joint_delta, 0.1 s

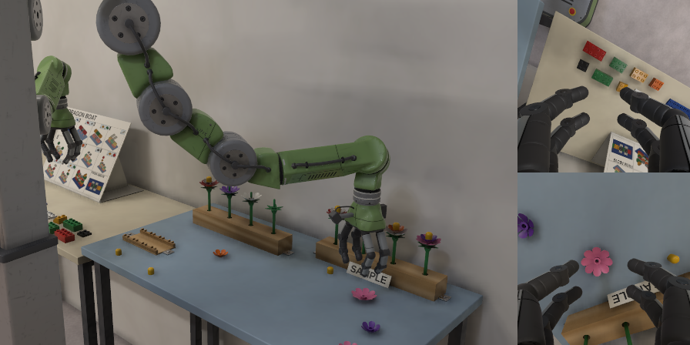R joints 38 21 16 57 141 116 40, 474 -501 866, 0 1 -100, 45 90 1, 57, tips 18 -37 146, 18 36 146, -18 36 147, -18 -36 146. L joints 44 -34 78 65 127 140 15, 333 440 976, 0 0 -100, -38 93 0, 36, tips 18 26 147, 18 -26 147, -18 -25 147, -18 26 147. Torso joints 814. Base. Camera -650 -1084 1453, 75 59 -29, 62 -78 1

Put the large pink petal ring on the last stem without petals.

R512524467474527441530501t500500500i500500500m500500500r500500500 L500501500499500500500500t500500501i500500500m500500500r500500500 B500500500
